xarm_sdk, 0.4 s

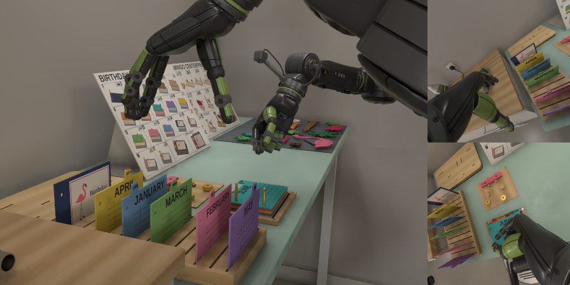R 420 -148 110, -6 88 -47, 58 -35 -73, 1, tips 15 35 124, 16 59 126, 6 44 74, -10 40 66, -22 39 60. L 457 239 240, 0 0 -100, -100 0 0, 96, tips 15 12 123, 21 -106 124, 4 -106 125, -13 -107 122, -28 -104 102. Base. Camera 261 763 331, 27 -93 -23, -96 -29 2
right.set_servo_cartesian([420.5, -148.1, 109.7, -122.6, -29.6, 21.3])
right.set_gripper_position(13)
right.move_thumb(14.8, 34.8, 124.2)
right.move_index(15.9, 58.9, 125.8)
right.move_middle(6.2, 43.6, 74.1)
right.move_ring(-10.2, 39.9, 65.8)
right.move_little(-21.7, 38.8, 59.7)
left.set_servo_cartesian([456.7, 238.8, 240.1, 179.8, 0.0, -90.0])
left.set_gripper_position(850)
left.move_thumb(15.1, 12.0, 123.1)
left.move_index(21.1, -105.6, 124.2)
left.move_middle(4.0, -106.2, 125.3)
left.move_ring(-12.5, -106.9, 121.5)
left.move_little(-28.1, -104.4, 102.2)
base.move(0.0, 0.0, 0.0)

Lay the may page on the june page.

right.set_servo_cartesian([401.6, -94.7, 108.8, -134.0, -51.9, 34.0])
right.set_gripper_position(15)
right.move_thumb(14.6, 34.9, 124.2)
right.move_index(15.9, 58.7, 125.7)
right.move_middle(6.2, 43.9, 73.9)
right.move_ring(-10.3, 39.8, 65.8)
right.move_little(-21.4, 38.8, 59.7)
left.set_servo_cartesian([456.8, 238.7, 240.2, 179.9, 0.0, -90.0])
base.move(-0.1, 0.2, 0.0)
